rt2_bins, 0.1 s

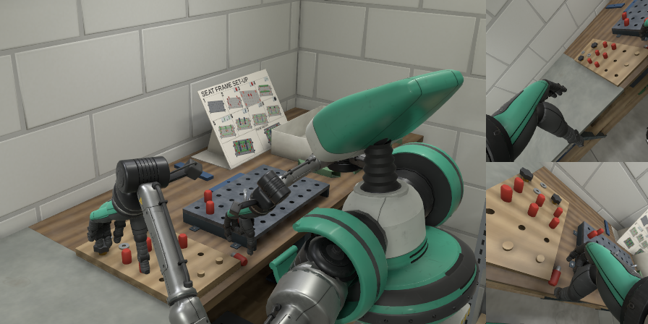R 433 -34 57, 0 -2 -100, 98 -19 1, 43, tips 15 7 124, 15 86 125, 6 43 74, -10 41 66, -21 39 60. L 359 382 270, 0 0 -100, -97 24 0, 96, tips 15 12 123, 21 -106 124, 4 -106 125, -13 -107 122, -28 -104 102. Base. Camera -306 920 804, 56 -73 -40, -79 -61 1

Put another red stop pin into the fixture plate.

0 128 128 128 128 128 128 142 128 128 128 128 128 128 128 128 128 128 128 128 128 128 128 128 128 128 128 128 128 0 128 128 128 128 128 128 128 128 128 128 128 128 128 128 128 128 128 128
